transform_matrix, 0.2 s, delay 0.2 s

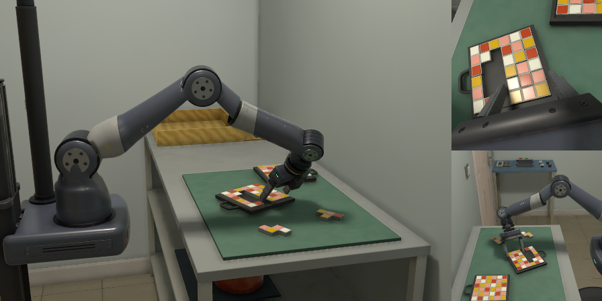R 613 61 44, -26 56 -78, 91 42 0, 81. Base. Camera 170 -1378 588, 19 94 -27, 98 -20 -1
matrix: -0.335 0.906 -0.261 0.613 0.710 0.424 0.563 0.061 0.620 0.003 -0.785 0.044; gripper: 0.081
base: 0.000 0.000 0.000

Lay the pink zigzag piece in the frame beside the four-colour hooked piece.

matrix: -0.336 0.906 -0.257 0.613 0.710 0.423 0.563 0.061 0.619 0.007 -0.785 0.049
